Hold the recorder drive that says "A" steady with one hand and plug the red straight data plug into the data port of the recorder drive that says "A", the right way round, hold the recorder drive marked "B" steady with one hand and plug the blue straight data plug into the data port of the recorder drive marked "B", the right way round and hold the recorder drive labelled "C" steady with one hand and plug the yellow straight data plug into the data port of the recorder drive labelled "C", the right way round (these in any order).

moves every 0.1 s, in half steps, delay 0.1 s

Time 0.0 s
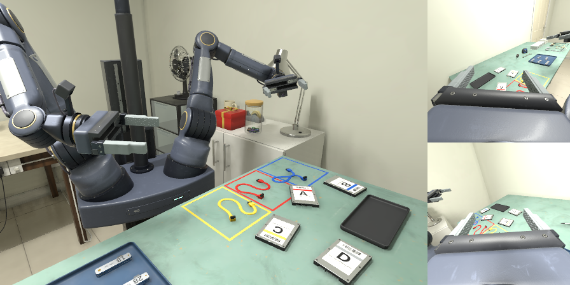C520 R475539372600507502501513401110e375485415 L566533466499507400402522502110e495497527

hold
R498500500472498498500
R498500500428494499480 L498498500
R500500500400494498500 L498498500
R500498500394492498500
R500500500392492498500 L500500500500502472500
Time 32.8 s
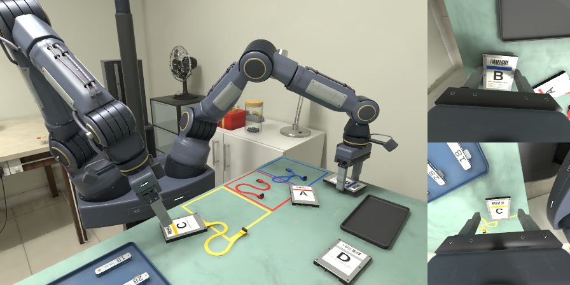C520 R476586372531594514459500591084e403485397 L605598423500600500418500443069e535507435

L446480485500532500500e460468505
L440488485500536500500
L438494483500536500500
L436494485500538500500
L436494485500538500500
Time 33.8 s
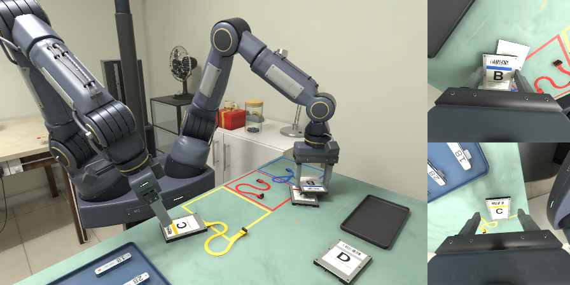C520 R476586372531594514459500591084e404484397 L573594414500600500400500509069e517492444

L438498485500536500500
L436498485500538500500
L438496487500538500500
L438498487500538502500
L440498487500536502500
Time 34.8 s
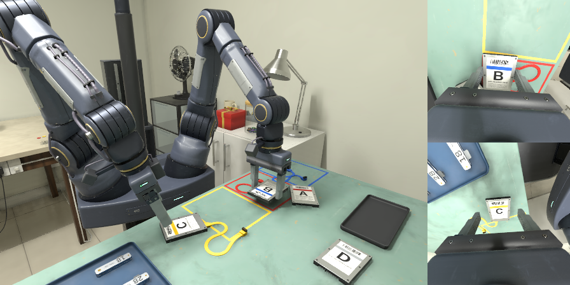C520 R476586372531594514459500591084e404484397 L539594406500600500431500572069e506484454

L440500489500538500500
L438500487500538502500
L440500489500538502500
L440500489500538500500
L440502489500536500500
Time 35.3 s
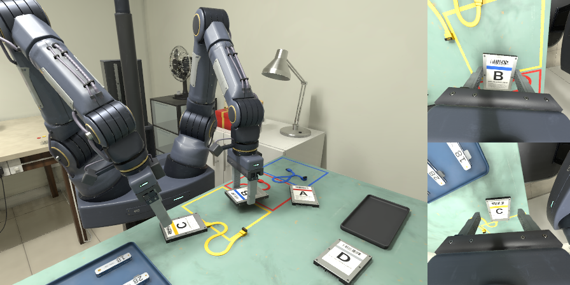C520 R476586372531594514459500591084e404484397 L523595402500600500461500592069e503483456

L442506489500536500500
L452514491500532500500
L462520493500524500500
L478522496498512502500
L492520500498504502500
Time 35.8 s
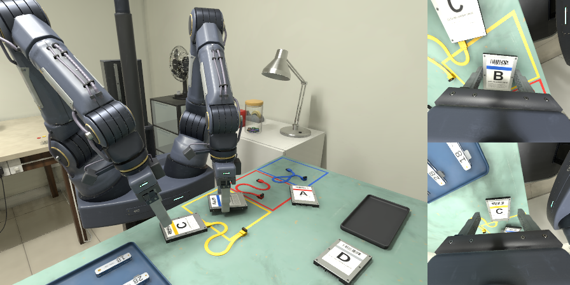C520 R476586372531594514459500591084e404484397 L510599399500600500489500599069e499484453

L498510502
hold
hold
hold
L500500502500500498515
hold
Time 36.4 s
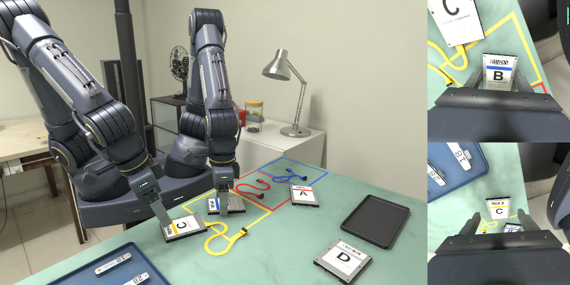C520 R476586372531594514459500591084e404484397 L509601399500600500489500599069e499484452

hold
hold
hold
hold
L500492500
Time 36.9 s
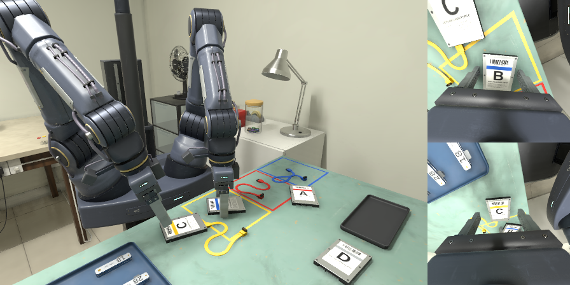C520 R476586372531594514459500591084e404484397 L510601399500600500489500599084e499484451

L500480500
L500466502
L500452502
L500448502
L498452502
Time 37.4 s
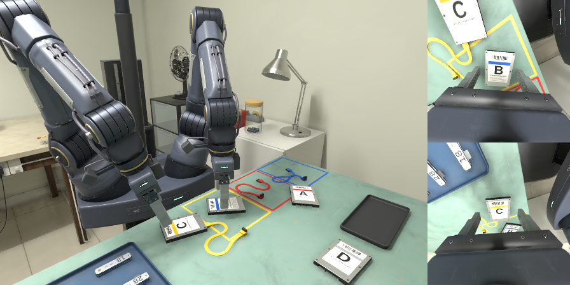C520 R476586372531594514459500591084e404484397 L510592399500600500489500599084e499483457

L506462506502508500460
L518470516502518502460
L532474527504528502460
L547476537504534502500
R504494506500502500506 L557476545504534502460
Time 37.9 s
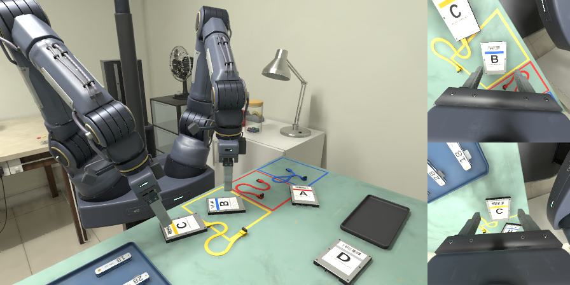C520 R476586372531594514459500591084e404484397 L515583403499600502505498600064e503482466

R512484516500508500500 L565476553504534502466
R524476530498512500500 L573478557504536502500
R535476541498514500500e508492528 L579482561504536504500
R545482553500516500500 L579486563504536504500
R555488561500516500500 L579490563504534504500
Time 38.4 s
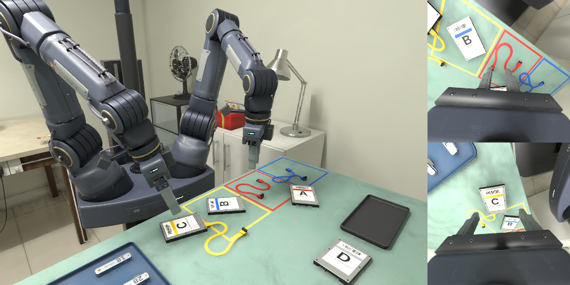C520 R482582379532594511467500595090e404483401 L535578418497600506538496592023e511483479

R559496567500516500500 L581492563504534504500
R559508567500518500500 L579498563504536504500
R551518557500518498500 L577502563504538504500
R541526543500516498500 L573506559504536504500
R528530528502512498500 L565512555504536504500
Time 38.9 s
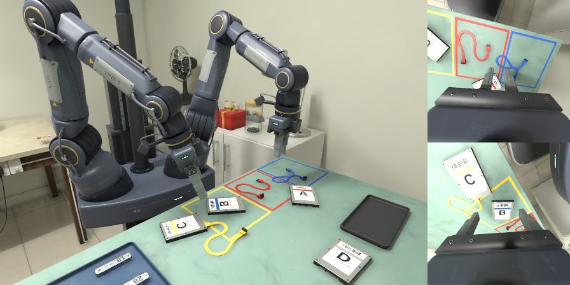C520 R498584396533594505483501599090e415482407 L557577435495599510567496574023e514484483

R518530514502508498500 L557520549504536504500
R508522506500506500500 L549526543502536504500
L537532535502536506500
L524532526502534506500
L510530514502526504500
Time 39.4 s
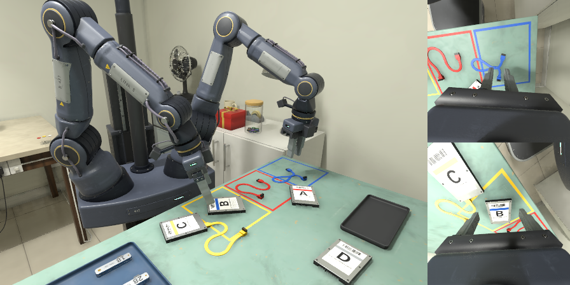C520 R501589398534594503489500599090e423484409 L571585447493599514588499548023e518485476

L502522508502516502500
L498512504500508500500
hold
L498498502500502500500
hold
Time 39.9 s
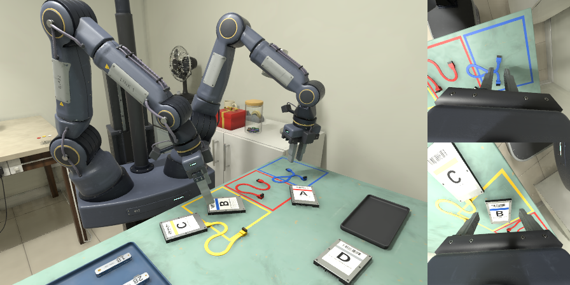C520 R501589398534594503489500599090e423484409 L572589448493599516593500538023e520486472

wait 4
R496500500
hold
hold
hold
R498508502500500500492 L494508504500500500497e498500492
